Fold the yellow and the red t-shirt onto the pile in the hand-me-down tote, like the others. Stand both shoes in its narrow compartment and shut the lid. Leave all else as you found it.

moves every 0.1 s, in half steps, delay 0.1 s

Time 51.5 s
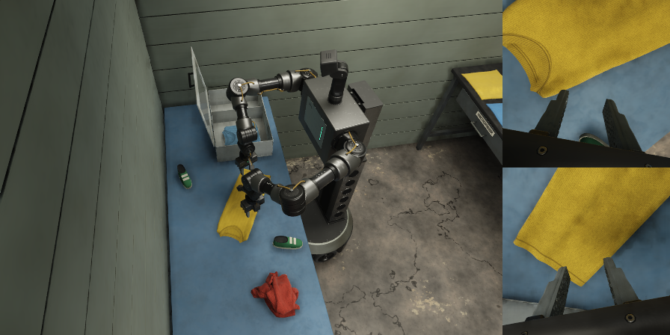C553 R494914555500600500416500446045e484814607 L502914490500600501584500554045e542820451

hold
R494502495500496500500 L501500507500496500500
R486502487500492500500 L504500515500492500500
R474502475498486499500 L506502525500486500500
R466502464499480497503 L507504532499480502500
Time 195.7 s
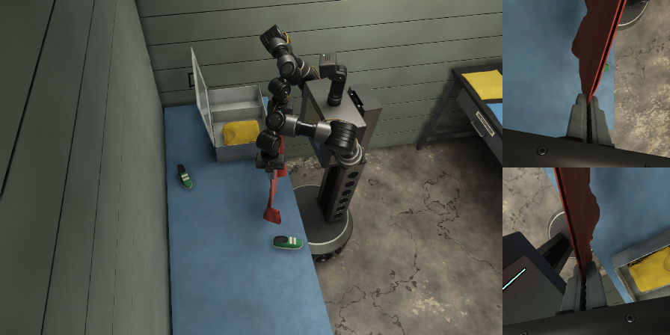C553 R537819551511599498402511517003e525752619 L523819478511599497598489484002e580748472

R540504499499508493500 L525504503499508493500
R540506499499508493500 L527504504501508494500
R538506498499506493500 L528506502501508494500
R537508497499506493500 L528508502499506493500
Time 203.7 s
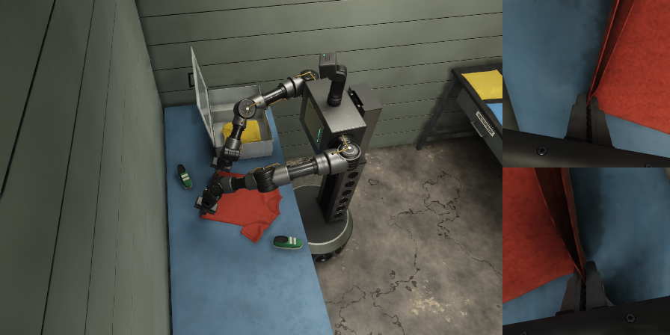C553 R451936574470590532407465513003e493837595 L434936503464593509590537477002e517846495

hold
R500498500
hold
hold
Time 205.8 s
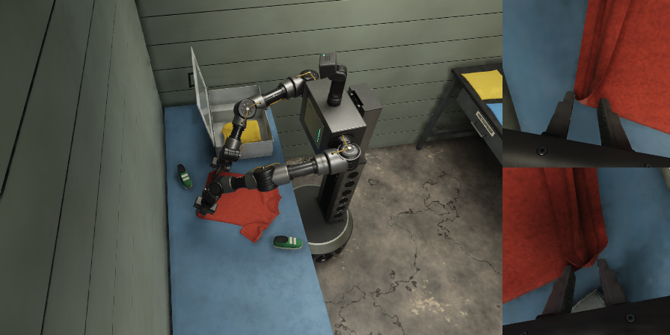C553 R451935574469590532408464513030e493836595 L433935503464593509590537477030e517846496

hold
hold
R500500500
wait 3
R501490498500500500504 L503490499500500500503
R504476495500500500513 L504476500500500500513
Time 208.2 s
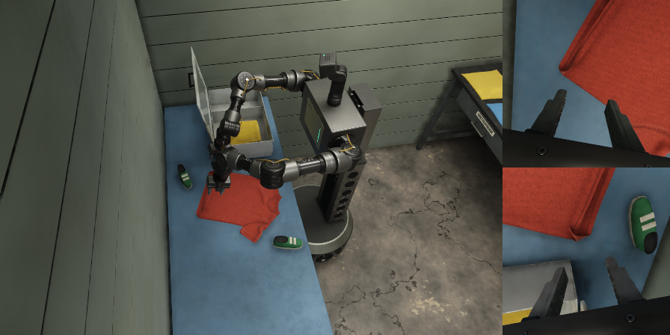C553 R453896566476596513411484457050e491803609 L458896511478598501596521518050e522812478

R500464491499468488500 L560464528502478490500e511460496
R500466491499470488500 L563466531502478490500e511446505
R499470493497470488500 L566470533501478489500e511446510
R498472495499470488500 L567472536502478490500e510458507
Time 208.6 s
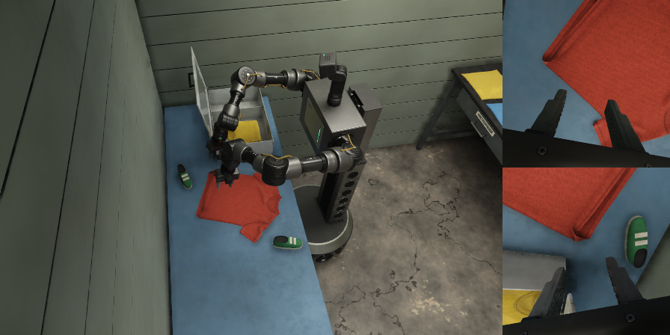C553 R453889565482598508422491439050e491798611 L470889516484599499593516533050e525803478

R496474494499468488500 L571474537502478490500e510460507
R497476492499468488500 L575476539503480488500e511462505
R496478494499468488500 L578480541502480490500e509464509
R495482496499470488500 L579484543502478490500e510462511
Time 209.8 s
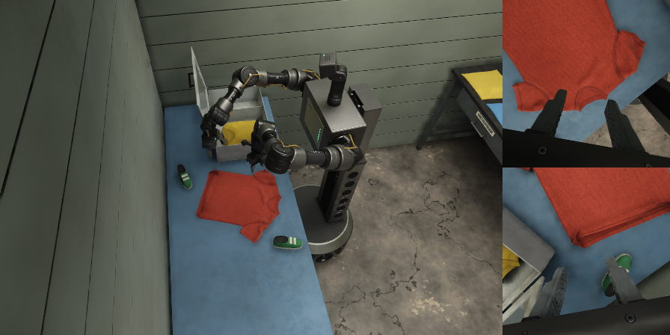C553 R450881562500600500463500407050e493796608 L510881536500600500577501564050e528791482

hold
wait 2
R501500503
R499500506 B500500502
R498500508500502500500 L502500496500498500500 B500500505
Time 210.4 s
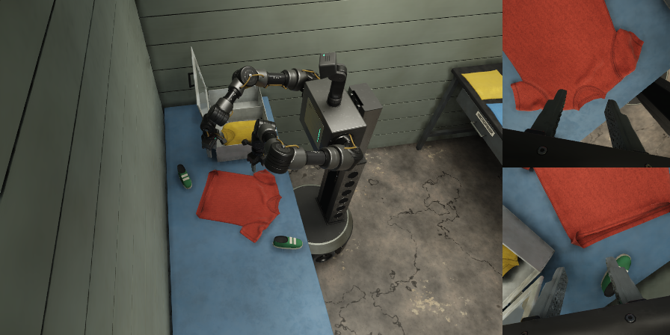C553 R450881563500600500463500407050e493796608 L510881536500600500577500564050e528791482

R499500506 L503500493 B500500509
R501500507500502500500 L505500489500496500500 B500500512
R500500513500502500500 L505500489 B500500515
R499498522500504500500 L507500490500496500500 B500500517
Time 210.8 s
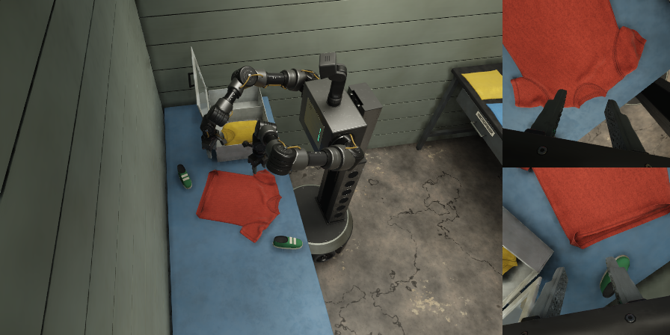C553 R451881560499600500464500407050e492796607 L511881533500600500574500568050e532791478

R496498529500506500500 L506500492 B500500519
R495500535500506500500 L505500494 B500500520
R495500540500506500500 L503500495500498500500 B500500522
R496500542501508498500 L503500495 B500500523
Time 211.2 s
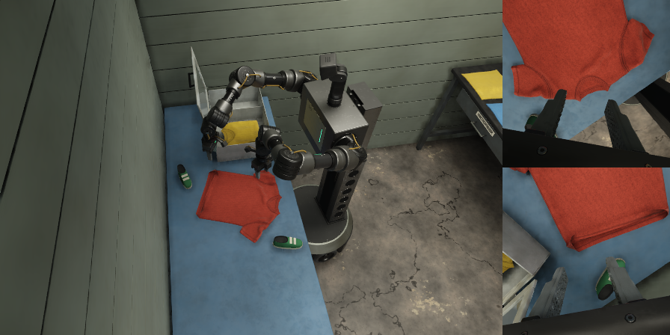C553 R451881557499600500466500406050e488795606 L515881526500600500569500572050e538791472

R493500543500508500500 L503498495 B500500524
R494500546500508500500 L504498495 B500500524
R493498549500508500500 B500500524
R494498552500510500500 B500500524
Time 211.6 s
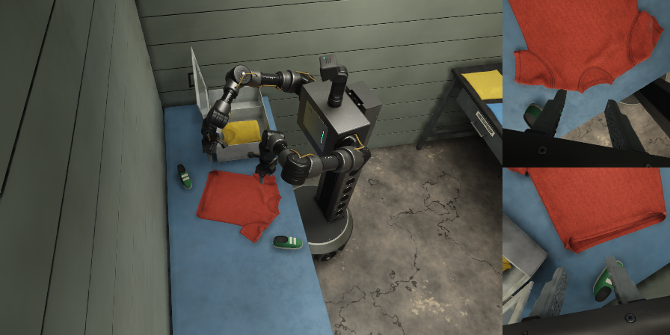C553 R451881555500600500467500406050e484794607 L520881519500600500563500577050e546791466

R493500554500510500500 L500500500500498500500 B500500524
R492500551500510500500 B500500523
R492500551500510500500 L500500500500500500500 B500500522
R493500549500508500500 L499500502 B500500521
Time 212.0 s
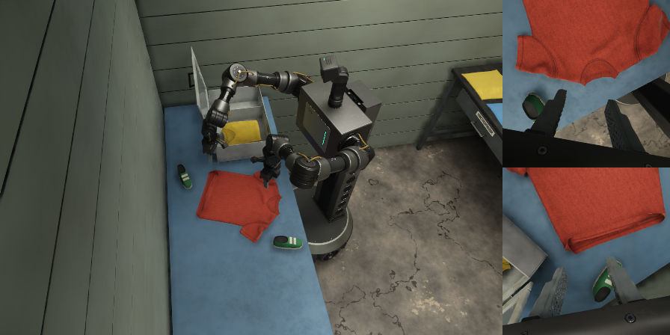C553 R451881555500600500467500406050e479793608 L524881513500600500557500582050e554791462

R493500548501508498500 L497500505500502500500 B500500518
R494498546501508498500e494492537 L495500506 B500500516
R494500541500508500500e497490536 L494500508500502500500 B500500513
R495500535500506500500 L495500506500502500500 B500500511
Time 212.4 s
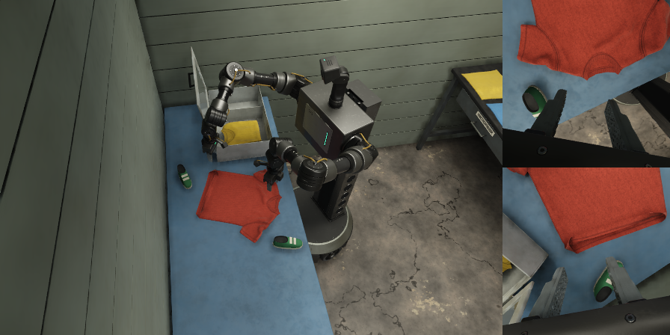C553 R451881556500600500466500406050e477791610 L527881509500600500554500584050e559791461

R496500531500506500500 L494500508500504500500 B500500508
R496498527 L492498507 B500500505
R497500521500504500500 L492500507
R496500518 L494500508500502500500
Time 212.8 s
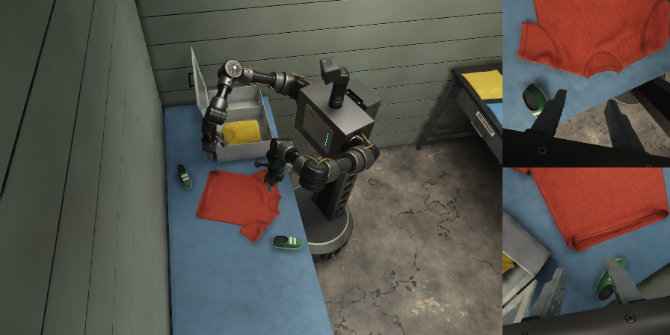C553 R451881559500600500465500406050e475791613 L527881509500600500554500584050e560792462

R499500513 L495500506
R499498506500502500500 L497500505500502500500e497492507
R500500504 L499500502
hold
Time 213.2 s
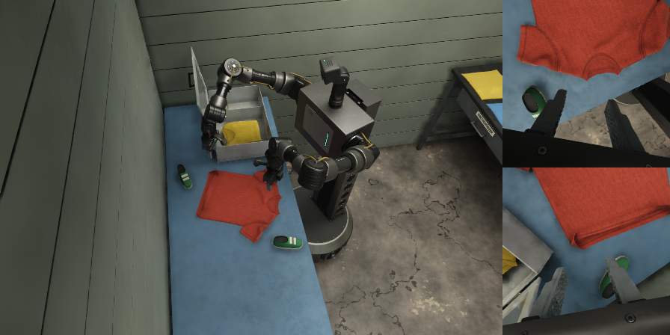C553 R450881561500600500463500407050e475791615 L526881510500600500555500584050e559791463

hold
hold
R503510497 L501510507500498500500
R507522494500498500500 L503522517500496500500
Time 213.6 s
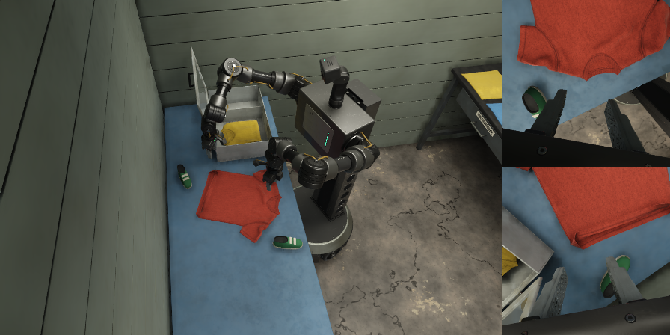C553 R450882561500600500463500407050e475791615 L526882511500600500555500584050e559791463

R513544491500494500500 L504540530500492500500
R517560488500492500500 L503554541500486500500
R522572486500492500500 L506568549500484500500
R522576486500492500500e483560485 L507574552500482500500
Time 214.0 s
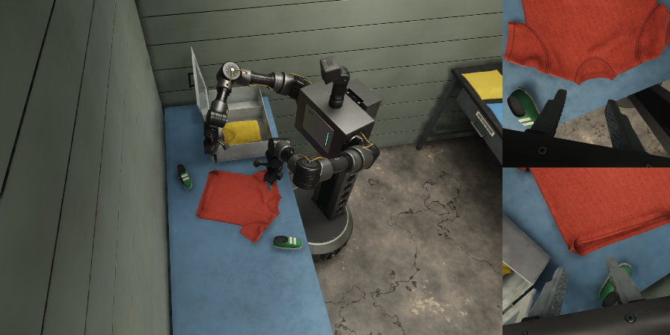C553 R453893559500600500467500405050e473798613 L527892518500600500548500588050e552799468

R520576485500492500500 L509574553500482500500
R517576486500492500500 L508572550500482500500
R515572487500490500500 L508568545500482500500
R514568489500490500500 L508564541502482501500e473548534
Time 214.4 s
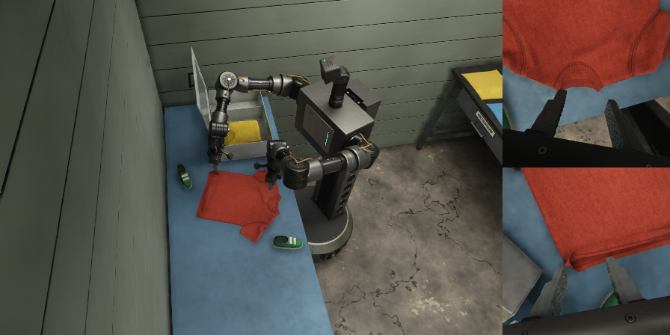C553 R457908556500600500473500404050e470809609 L529906528501600500536500593050e544811476

R513566491500490500500 L508564539502480501500e476550533
R511564494499492502500 L508560535499482502500
R509562495499492502500 L510558531499482502500
R504558495498492499500 L510554527500482500500
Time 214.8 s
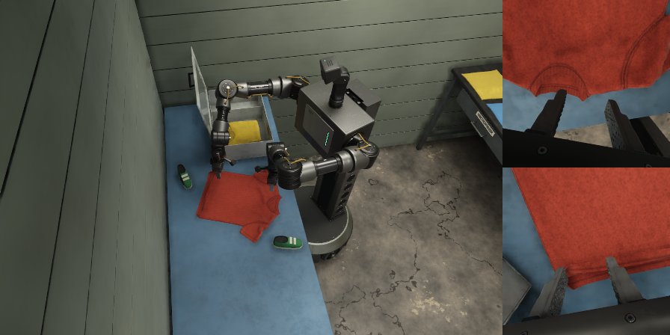C553 R459921555500600500479500402050e470818606 L530919535500600500524500597050e539821482

R501554498500494500500 L510552522500486500500
R500552500500496500500 L509550519
R500550500 L509546518
R497548501 L509544515
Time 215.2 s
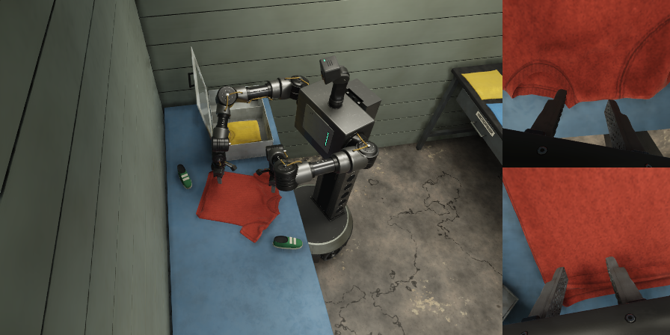C553 R459931555500600500482500402050e470826603 L532929539500600499518500598050e538830487

R496542500e501542498 L508538512
R496534500e500538500 L507534510
R496524500 L506522507
R497516501 L505516503
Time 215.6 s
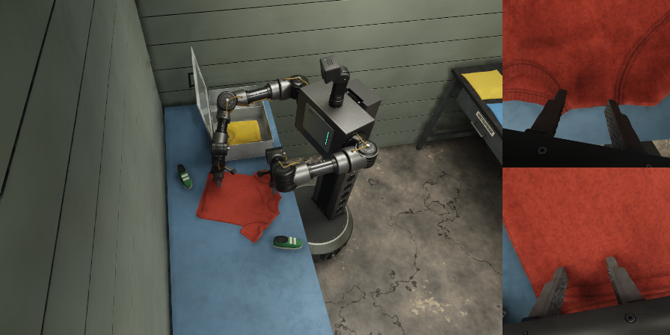C553 R458939555500600500482500402050e470833603 L533936541500600500518500598050e537836489

hold
hold
R500500500
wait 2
R497498501 L500500500
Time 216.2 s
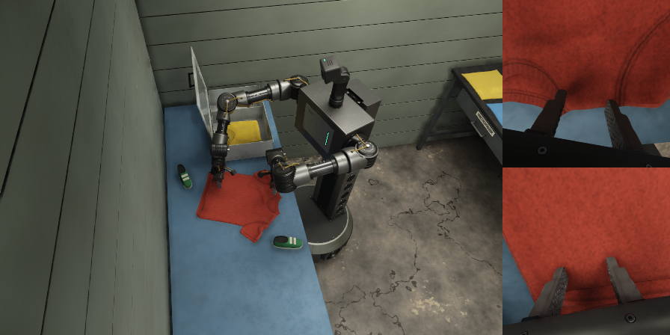C553 R458940555500600500482500402050e470833603 L534936541500600500518500598050e537837489

R495498502
R488500503 L500502500
R483500503 L500502500500498500500
R477500503 L500504500
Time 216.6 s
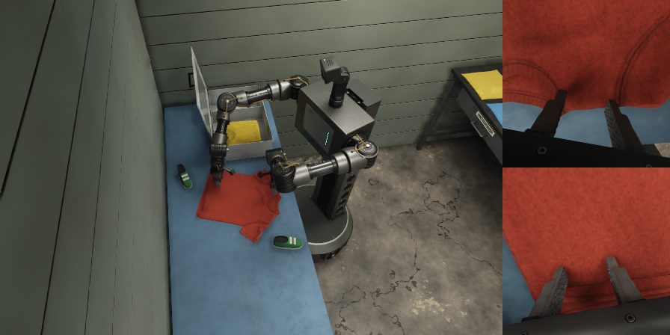C553 R456940555500600500482500402050e470833603 L534937541500600500518500598050e537837489

R474500503 L500504500
R474500503 L500504500502500501500
R476500504 L500504500
R474500503
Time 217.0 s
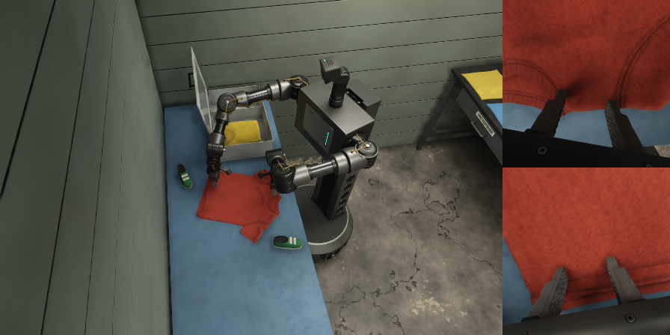C553 R451940556500600500482500402051e470834602 L534937541500600500517500598050e538838488

R473500505 L500504500
R473500505e501512503
R473500505e501514503 L499504502
R476500504
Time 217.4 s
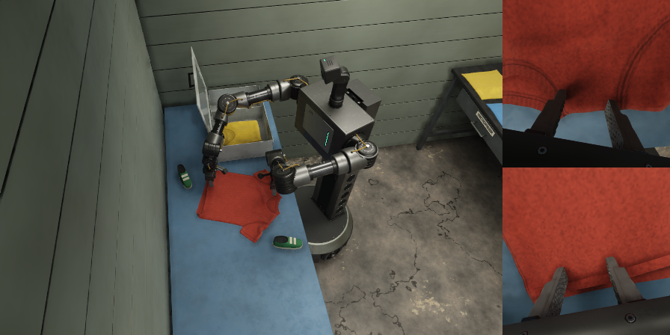C553 R446940557500600500482500402050e470836602 L534938541500600500517500598050e538839488

R479500503 L500502500
R485500504 Le504518495
R490500502 L501502498
hold
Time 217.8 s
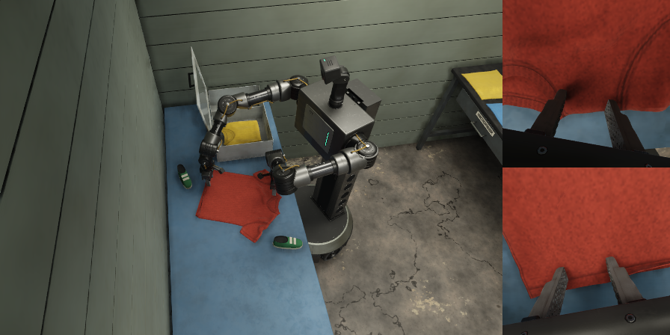C553 R442940558500600500482500402050e470836601 L534939541500600500517500598050e538841487

R498500499
L501500503
hold
hold
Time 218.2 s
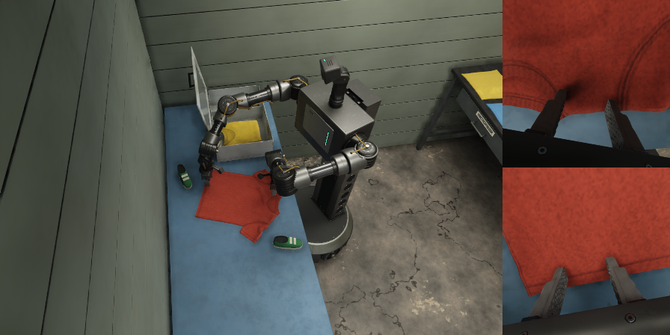C553 R442940558500600500482500402050e470837601 L534939541500600500517500598050e538841488

hold
R500504500 L501502498
R500506500 L500504500
R502508501 L500506500
R500506500 L500506500
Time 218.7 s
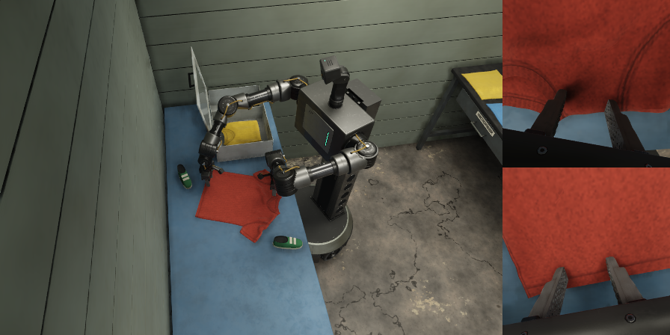C553 R442941558500600500482500402050e471837601 L534939541500600500517500598050e538842488

R500506500 L500506500
R502508501 L500506500
L500506500
R502506501 L500506500
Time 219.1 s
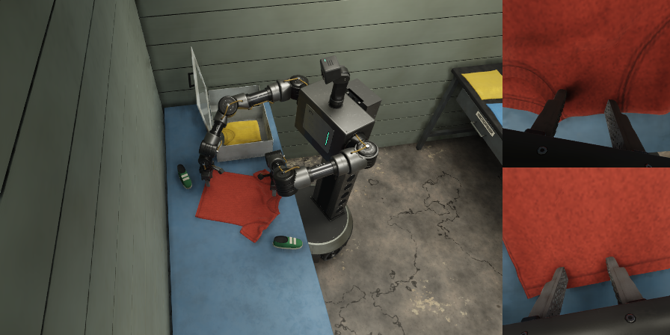C553 R442941558500600500482500402051e471837601 L534940541500600500517500598050e538843488

hold
L500506500
hold
L500504500
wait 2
R500506500500500500490 L500504500500500500490
R500506500500500500490 L500506500500500500490
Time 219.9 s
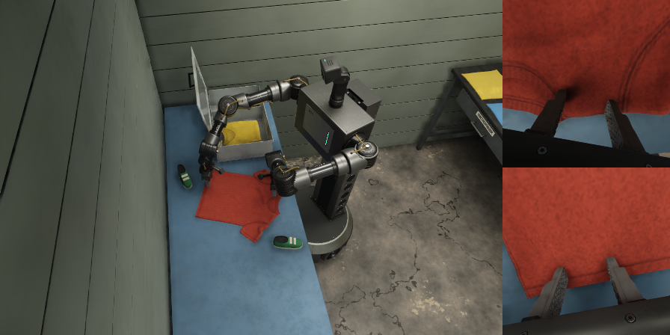C553 R442941558500600500482500402051e471837601 L534941541500600500517500598051e538843488

R502506501500500500490 L500506500500500500490
L500504500501500498497
R500508500500500500504 L500504500501500498504
hold
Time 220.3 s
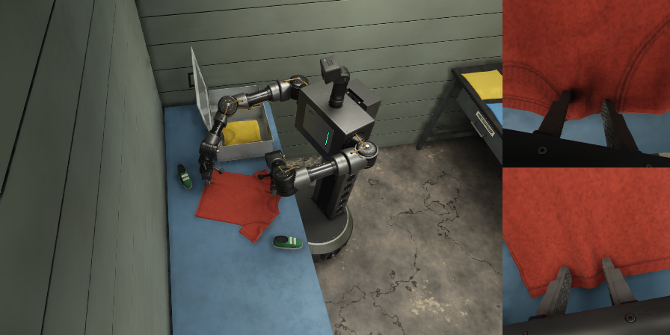C553 R442941558499600500482500402041e470837601 L534941541500600500517500598043e538843488

R500506500501500498497 L500506500500500500493
L499506497500500500490
L499504497500500500490
L501504498500500500490
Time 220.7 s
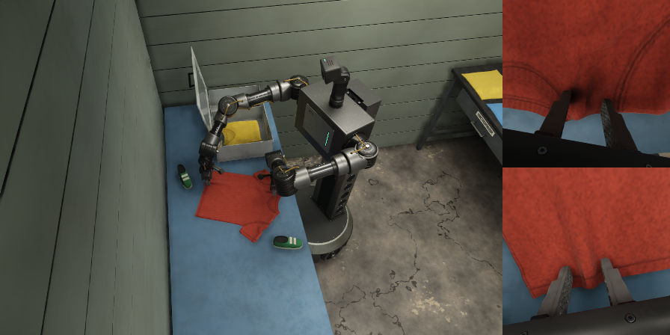C553 R442941557500600500482500402038e471837601 L534941541500600500517500598035e538843488

L500506500500500500504
R502508501
L500504500
hold
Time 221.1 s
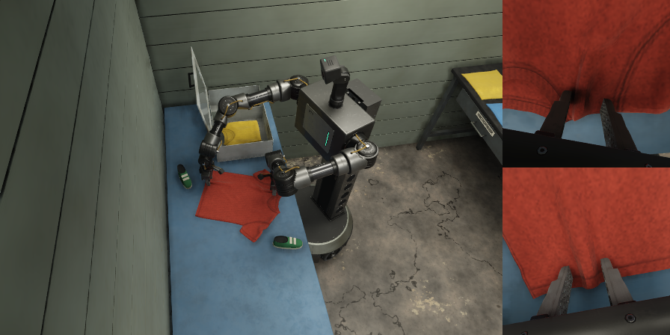C553 R442941557500600500482500402038e471837601 L534941541499600500517500598039e538843488

R500506500500498500493 L500504500501500498492
hold
R500508500500500500500 L500506500500500500492
hold
hold
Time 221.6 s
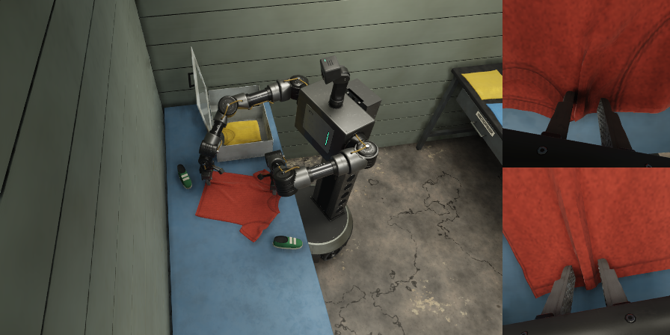C553 R442941557499600500482500402031e471837601 L534941541499600500517500598031e538843488

R501506503
R501506503500500500494 L501504498501500498494
R500508500
R500508500
